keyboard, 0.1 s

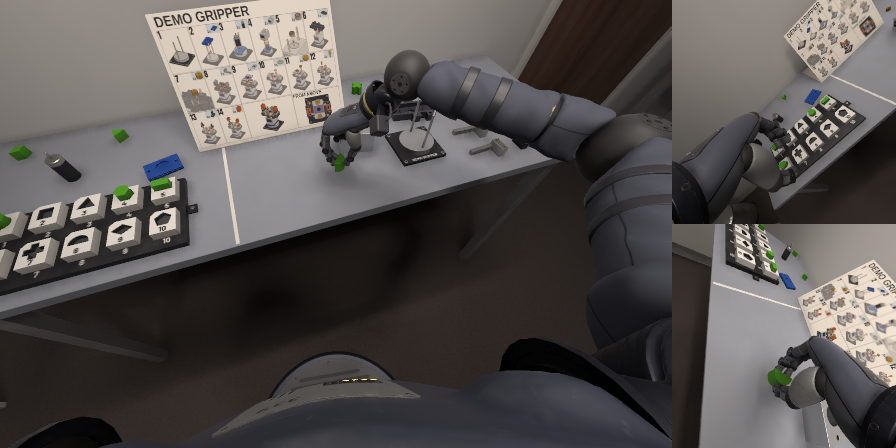R 10 427 453, 0 100 0, -95 0 31, 13, tips 15 33 124, 24 61 126, 6 61 125, -10 42 56, -22 42 51. L -499 198 145, 0 100 0, 15 0 -99, 37, tips 15 -21 124, 24 -73 126, 6 -73 126, -10 -41 66, -21 -39 60. Base. Camera 505, 0 84 55, 100 0 0

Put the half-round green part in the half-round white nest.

R> x13 B 0 0 0.1
